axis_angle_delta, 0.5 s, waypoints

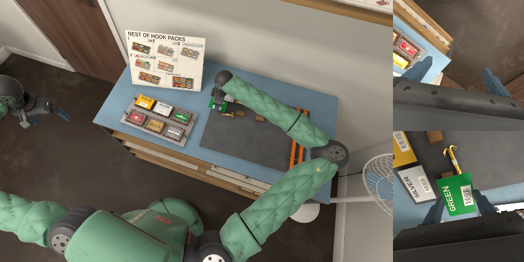R 757 -191 89, 0 0 -100, -99 14 0, 65. L 444 470 291, 0 0 -100, -34 94 0, 110. Base. Camera 214 -148 1000, 37 5 -93, 17 -99 2

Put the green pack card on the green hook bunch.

right position: -6.8 16.9 0.1; rotation: -0.13 0.08 -0.99 3.9; gripper: 6.2
left position: 0.0 0.1 -0.1
base: 0.0 0.0 0.0
